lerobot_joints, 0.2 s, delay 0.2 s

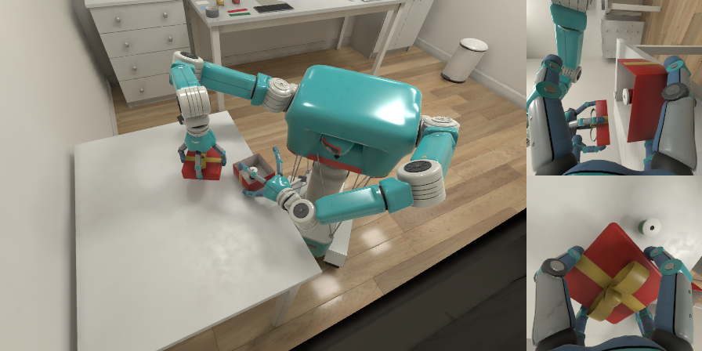R joints 102 94 -65 109 -69 102 114, 441 -387 835, -1 -2 -100, -31 95 -1, 104, tips 0 -60 124, 59 0 123, 0 58 123, -58 0 123. L joints 120 14 -107 68 -144 -56 -70, 391 -225 809, -56 -81 -14, -53 49 -70, 126, tips 0 83 117, 85 0 116, 0 -83 117, -80 0 120. Torso joints 158. Camera 903 -53 1432, -62 -19 -77, -35 94 5
{"right_j1.pos": 102.2, "right_j2.pos": 93.8, "right_j3.pos": -65.3, "right_j4.pos": 109.0, "right_j5.pos": -69.3, "right_j6.pos": 102.4, "right_j7.pos": 113.7, "right_grip.pos": 83, "right_thumb_x.pos": 0.0, "right_thumb_y.pos": -59.7, "right_thumb_z.pos": 123.6, "right_index_x.pos": 58.6, "right_index_y.pos": 0.0, "right_index_z.pos": 123.3, "right_middle_x.pos": 0.0, "right_middle_y.pos": 58.2, "right_middle_z.pos": 123.3, "right_ring_x.pos": -58.2, "right_ring_y.pos": 0.0, "right_ring_z.pos": 123.3, "left_j1.pos": 119.9, "left_j2.pos": 14.0, "left_j3.pos": -107.4, "left_j4.pos": 67.7, "left_j5.pos": -143.7, "left_j6.pos": -56.1, "left_j7.pos": -70.2, "left_grip.pos": 100, "left_thumb_x.pos": 0.0, "left_thumb_y.pos": 83.3, "left_thumb_z.pos": 117.1, "left_index_x.pos": 85.2, "left_index_y.pos": 0.0, "left_index_z.pos": 116.0, "left_middle_x.pos": 0.0, "left_middle_y.pos": -83.2, "left_middle_z.pos": 116.7, "left_ring_x.pos": -80.3, "left_ring_y.pos": 0.0, "left_ring_z.pos": 119.6, "t1.pos": 157.9}

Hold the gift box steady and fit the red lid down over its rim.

{"right_j1.pos": 102.1, "right_j2.pos": 97.1, "right_j3.pos": -62.0, "right_j4.pos": 119.9, "right_j5.pos": -65.1, "right_j6.pos": 101.2, "right_j7.pos": 104.7, "right_grip.pos": 71, "right_thumb_x.pos": 0.0, "right_thumb_y.pos": -48.0, "right_thumb_z.pos": 124.6, "right_index_x.pos": 38.8, "right_index_y.pos": 0.0, "right_index_z.pos": 124.1, "right_middle_x.pos": 0.0, "right_middle_y.pos": 39.4, "right_middle_z.pos": 124.1, "right_ring_x.pos": -38.5, "right_ring_y.pos": 0.0, "right_ring_z.pos": 124.0, "left_j1.pos": 119.9, "left_j2.pos": 14.0, "left_j3.pos": -107.4, "left_j4.pos": 67.7, "left_j5.pos": -143.7, "left_j6.pos": -56.0, "left_j7.pos": -70.2, "left_grip.pos": 100, "left_thumb_x.pos": 1.0, "left_thumb_y.pos": 81.9, "left_thumb_z.pos": 118.4, "left_index_x.pos": 85.3, "left_index_y.pos": 0.0, "left_index_z.pos": 115.9, "left_middle_x.pos": 0.0, "left_middle_y.pos": -83.3, "left_middle_z.pos": 116.6, "left_ring_x.pos": -78.1, "left_ring_y.pos": 0.0, "left_ring_z.pos": 120.8, "t1.pos": 157.9}
